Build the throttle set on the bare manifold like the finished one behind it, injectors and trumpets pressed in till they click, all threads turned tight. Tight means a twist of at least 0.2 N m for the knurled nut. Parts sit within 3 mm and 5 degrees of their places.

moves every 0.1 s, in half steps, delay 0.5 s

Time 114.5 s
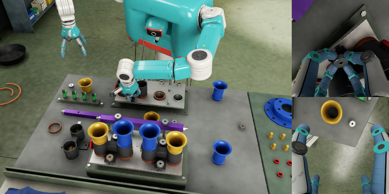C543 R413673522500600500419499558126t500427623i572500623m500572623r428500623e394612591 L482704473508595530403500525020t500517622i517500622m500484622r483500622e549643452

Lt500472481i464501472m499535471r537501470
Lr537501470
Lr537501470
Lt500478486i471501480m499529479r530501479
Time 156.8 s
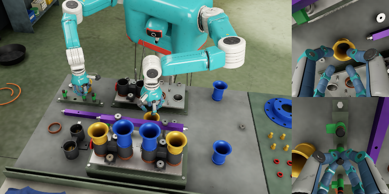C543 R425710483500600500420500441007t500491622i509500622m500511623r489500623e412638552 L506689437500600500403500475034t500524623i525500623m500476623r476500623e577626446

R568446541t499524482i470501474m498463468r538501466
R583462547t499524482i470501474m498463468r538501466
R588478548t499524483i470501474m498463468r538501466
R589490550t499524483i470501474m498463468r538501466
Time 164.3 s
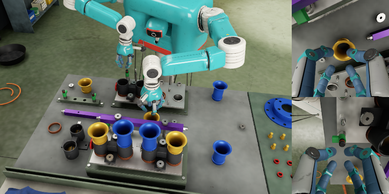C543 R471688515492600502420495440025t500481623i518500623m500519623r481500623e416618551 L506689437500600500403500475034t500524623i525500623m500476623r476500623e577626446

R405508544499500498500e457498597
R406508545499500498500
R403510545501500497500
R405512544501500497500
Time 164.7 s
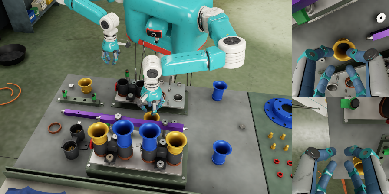C543 R451690524495600501420497440025t500481623i518500623m500519623r481500623e401619569 L506689437500600500403500475034t500524623i525500623m500476623r476500623e577626446

R405512544499500498500
R407514543499500498500
R412516540499500498500
R423514535499500498500e502498555
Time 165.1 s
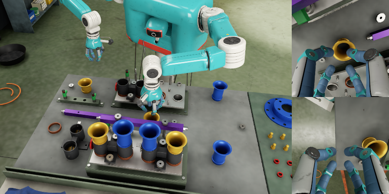C543 R430693533497600501420498440025t500481623i518500623m500519623r481500623e393620590 L506689437500600500403500475034t500524623i525500623m500476623r476500623e577626446

R440510528499500498500
R458506520
R481504511
hold
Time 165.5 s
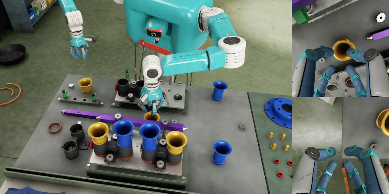C543 R410696542499600500420500440025t500481623i518500623m500519623r481500623e391621608 L506689437500600500403500475034t500524623i525500623m500476623r476500623e577626446

hold
hold
hold
B500500502
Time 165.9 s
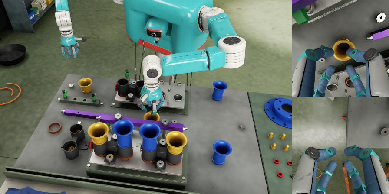C543 R400699547501600500420500440025t500481623i518500623m500519623r481500623e391621614 L506689437500600500403500475034t500524623i525500623m500476623r476500623e577626446

B502500511
B505500529
R502498499 L503498501 B507501546
R501498497 B509502556
R501498497 L502500499 B510504558
L502498499 B510506553
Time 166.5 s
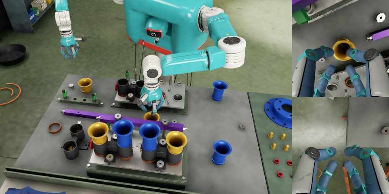C543 R400699546500600500420500440025t500481623i518500623m500519623r481500623e391621613 L506689437500600500403500475034t500524623i525500623m500476623r476500623e578626446

B508508538
L498496501 B505510518
B501511505
R500496507 L499496505 B498512507
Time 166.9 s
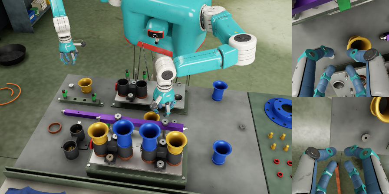C543 R403699525500600500430500428025t500481623i518500623m500519623r481500623e382621586 L524689433500600500408500461034t500524623i525500623m500476623r476500623e596626454

L500496504 B495512521
L503498501 B493512538
R502498499 B491512556
R503496498500498500500 B489514566
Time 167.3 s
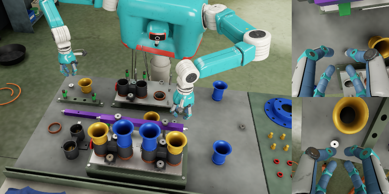C543 R406699508500600500438500421025t500481623i518500623m500519623r481500623e380621572 L536689430500600500413500451034t500524623i525500623m500476623r476500623e603626457

R501498497 L500498500 B488515575
L501498502 B488517585
R502498499 B487519588
R502498499 L503498501 B487521588
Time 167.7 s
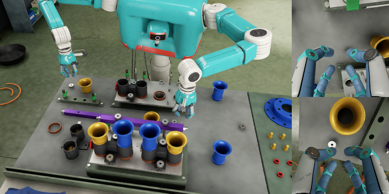C543 R409699504500600500443500418025t500481623i518500623m500519623r481500623e379621563 L544689433500600500416500446034t500524623i525500623m500476623r476500623e611626466

B489523590
B490526584
L501500497 B492528573
B494530566
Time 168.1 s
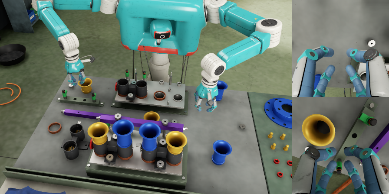C543 R422699487500600500460500408025t500481623i518500623m500519623r481500623e382621540 L568689442500600500427500432034t500524623i525500623m500476623r476500623e628626488

B497532550
R500498500 L499500498 B500534534
L497498499
R499498503
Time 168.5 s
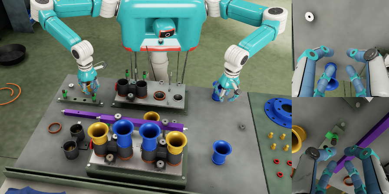C543 R439699474500600500477500403025t500481623i518500623m500519623r481500623e390621517 L590689457499600500441500419034t500524623i525500623m500476623r476500623e641626513

L497498499
R496496505
hold
hold
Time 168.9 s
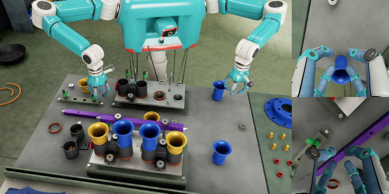C543 R450699467500600500489500401025t500481623i518500623m500519623r481500623e395621506 L602689467500600500450500413034t500524623i525500623m500476623r476500623e645626525

R500498500500502500500
hold
hold
hold
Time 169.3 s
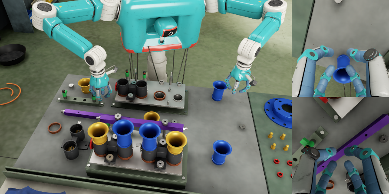C543 R450698466500600500489500401025t500481623i518500623m500519623r481500623e395621506 L602689467500600500451500413034t500524623i525500623m500476623r476500623e645626525

R485498495500508500500t500491500i509500500m500508499r491500500 L511494503 B500500500
R468500484500516500500t500483500i517500500m500517499r483500500 L524492502
R452500477500524500500t500479500i522500500m500521500r479500500 L539492507
R430504467500534500500 L538496501
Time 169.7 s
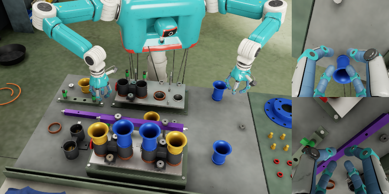C543 R450699466500600500488500401025t500481623i518500623m500519623r481500623e394621506 L602689466500600500451500413034t500524623i525500623m500476623r476500623e645626525

R416508459500540500500 L535502496
R410510457500544500500r496500500 L530500504
R411514455498544501500 L520500507
R415522450500544500500 L509500504
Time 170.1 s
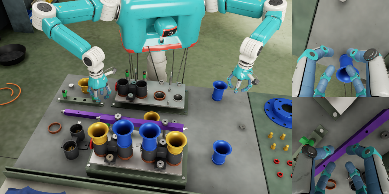C543 R446699464500600500481500402046t500469623i529500623m500529623r471500623e393621508 L606688469500600500451500413034t500524623i525500623m500476623r476500623e647625528

R415530450500544500500
R418534458498544501500e509518483
R426538464498542501500
R438538464498536501500
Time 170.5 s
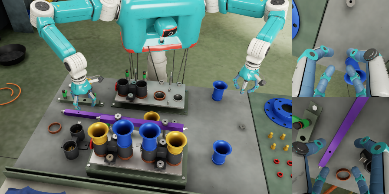C543 R427701455500600500451501413069t500458623i541500623m500541623r459500623e390623511 L613689467500600500451500413034t500524623i525500623m500476623r476500623e649626530

R452536473500528500500
R466524481500520500500
R482510492498512501500
hold
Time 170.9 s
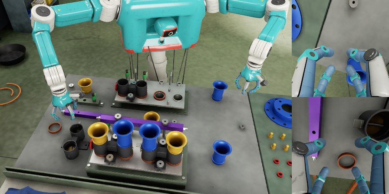C543 R408709444500600500425500434070t500458623i542500623m500541623r459500623e392628508 L613689467500600500451500413034t500524623i525500623m500476623r476500623e650626530

hold
hold
R493504508
R486512515
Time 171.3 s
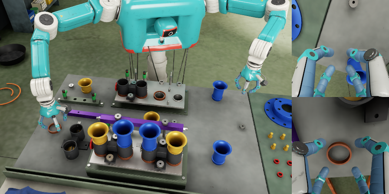C543 R399716439500600501413500450070t500458623i542500623m500541623r459500623e394633504 L613689467500600500451500413034t500524623i525500623m500476623r476500623e650626530

R487524514
R493528508t500504500i496500500m500496500r504500500
R498526504t500505500i495500500m500495500r505500500
R498518501t500505500i495500500m500495500r505500500
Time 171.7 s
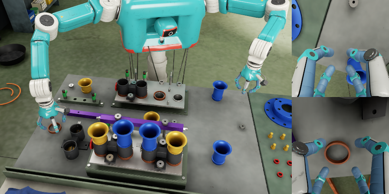C543 R399716439500600500413500451070t500458623i542500623m500541623r459500623e394633505 L613689467500600500451500413034t500524623i525500623m500476623r476500623e650626530

R501508502t500505500i495500500m500496500r504500500
R501502502t500509498i487500497m500487497r513500497
Rt500502500i498500500m500498500r502500500
Rt500506498i493500498m500491498r508500498
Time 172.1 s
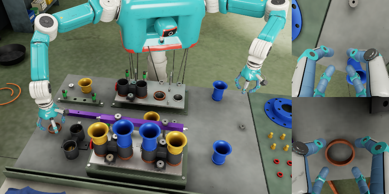C543 R396722441500600500413500451066t500460623i540500623m500540623r460500623e393636505 L613689467500600500451500413034t500524623i525500623m500476623r476500623e650626530

Rt500514496i481500495m500480494r519500494
Rt500521492i470500488m500470487r530500488
Rt500521492m500470487
Rt500519493i473500489m500472488r527500489
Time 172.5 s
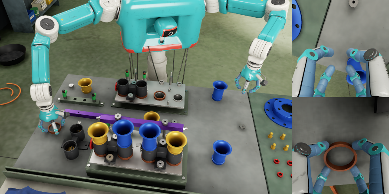C543 R396724441500600500413500451056t500465623i535500623m500535623r465500623e394637505 L613689467500600500451500413034t500524623i525500623m500476623r476500623e650626530

Rt500518494i475500490m500474490r526500490
Rt500517494i476500491m500475490r525500491
Ri477500492m500476491r524500492
Rt500516495r523500492
R501494502
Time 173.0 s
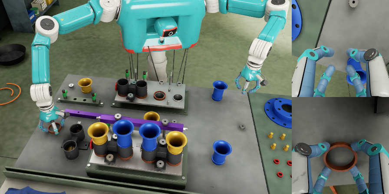C543 R396724441500600500413500451053t500467622i533500622m500533623r467500622e394637505 L613689467500600500451500413034t500524623i525500623m500476623r476500623e650626530

R502480503i478500492m500477492
R509462504
R531446510500498500500
R553438515
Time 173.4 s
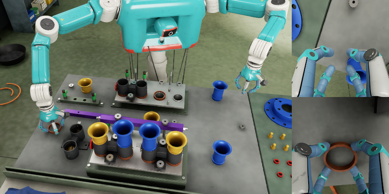C543 R396724441500600500413500451053t500467622i533500622m500533623r467500623e394637505 L613689467500600500451500413034t500524623i525500623m500476623r476500623e650626530

R572440521
R587442523
R596450525e506468499
R599458528
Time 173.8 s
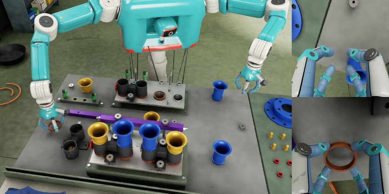C543 R400717442500600500413500450053t500467623i533500622m500533623r467500623e392632507 L613689467500600500451500413034t500524623i525500623m500476623r476500623e650626530

R602466529
R602474529
R604476528501498497500
R604476528
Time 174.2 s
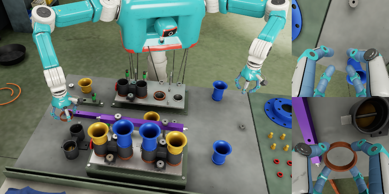C543 R418706446499600500414499450053t500467623i533500622m500533623r467500623e392625508 L613689467500600500451500413034t500524623i525500623m500476623r476500623e650626530

R604474528e539490463
R604474528e543484463
R603476530
R603476530500498500500
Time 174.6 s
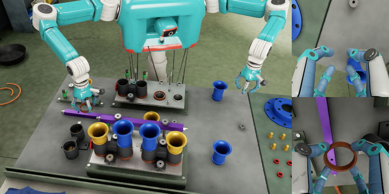C543 R440700452500600500414500449053t500467623i533500622m500533623r467500623e396622504 L613689467500600500451500413034t500524623i525500623m500476623r476500623e650626530

R604474528
R602476529
R605478529
R605482529
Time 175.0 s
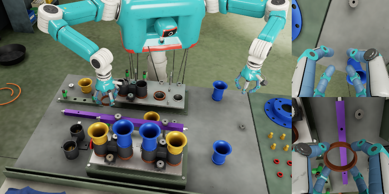C543 R463695458500600500414500449053t500467623i533500622m500533623r467500623e405620496 L613689467500600500451500413034t500524623i525500623m500476623r476500623e650626530

R605488529e585496467
R604498528e590500471
R602514529e594508475
R599528528502498499500
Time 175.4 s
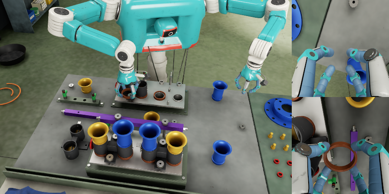C543 R486690464500600500414500448053t500467623i533500622m500533623r467500623e420619487 L613689467500600500451500413034t500524623i525500623m500476623r476500623e650626530

R597538527
R593546525
R587546523
R578542522
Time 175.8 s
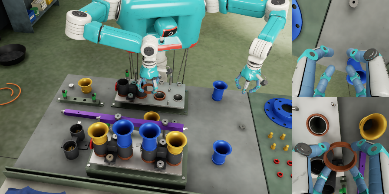C543 R509690470500600500414500448053t500467623i533500622m500533623r467500623e440619481 L613689467500600500451500413034t500524623i525500623m500476623r476500623e650626530

R559534519
R542526513
R522512506
hold
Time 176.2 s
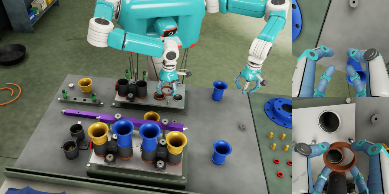C543 R530700475500600501415500448053t500467623i533500622m500533623r467500623e461627479 L613689467500600500451500413034t500524623i525500623m500476623r476500623e650626530

hold
hold
R498498501
R497502499t500515495i479499493m500478492r522499492
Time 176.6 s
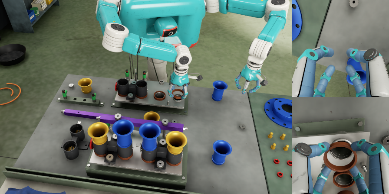C543 R540707478500600501415500447053t500467623i533500622m500533623r467500623e471632480 L613689467500600500451500413034t500524623i525500623m500476623r476500623e650626530

R497506495
R497508495
R498508501
R499508503i478499492m500477492r523499492
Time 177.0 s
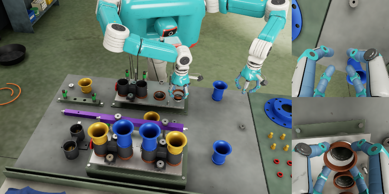C543 R540707478500600501415500447053t500467623i533500622m500533623r467500623e471632480 L613689467500600500451500413034t500524623i525500623m500476623r476500623e650626530

R499508503
R501508502
R501508502
R499506503
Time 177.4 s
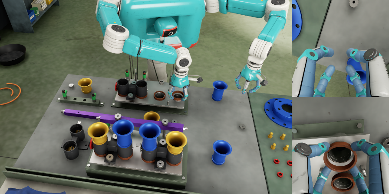C543 R539709477500600501415500448053t500467622i533500622m500533623r467500623e471633480 L613689467500600500451500413034t500524623i525500623m500476623r476500623e650626530

hold
hold
Ri479499493m500478493r521499493
Rt500507498i490500497m500489497r511500497
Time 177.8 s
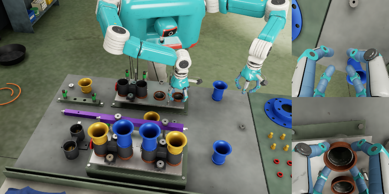C543 R540711477500600501415500447053t500467622i533500622m500533623r467500623e471634480 L613689467500600500451500413034t500524623i525500623m500476623r476500623e650626530

Rt500499500i500500501m500500501r500500501
Rt500498500i501500500m500501500r499500500
Rt500497500i502500500m500502500r498500500
Rt500497500i503500500m500503500r497500500
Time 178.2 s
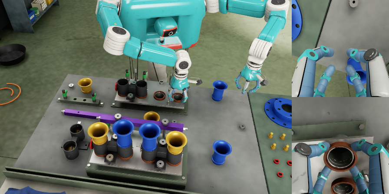C543 R539712477500600501415500447053t500467622i533500622m500533623r467500623e471635480 L613689467500600500451500413034t500524623i525500623m500476623r476500623e650626530

Rt500497500i503500500m500504500r496500500
Ri503500500
Rt500498500m500503500
Ri502500500r498500500
